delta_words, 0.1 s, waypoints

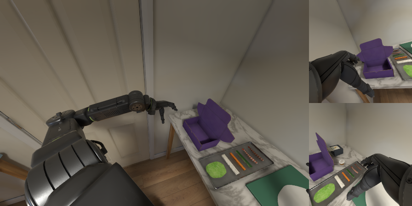R 477 374 96, -30 87 38, 76 -2 65, 81, tips 13 -10 103, 18 89 104, 3 90 105, -11 90 102, -24 88 86. L 78 394 377, 46 88 -11, -71 29 -64, 81, tips 13 10 103, 18 -89 104, 3 -90 105, -11 -90 102, -24 -88 86. Base. Head 40 39. Camera 673, 0 63 77, 100 0 0

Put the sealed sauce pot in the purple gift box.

R left 1 ccw 1 L left 1 tipaway 0t500500500i500500500m500500500 B509493529
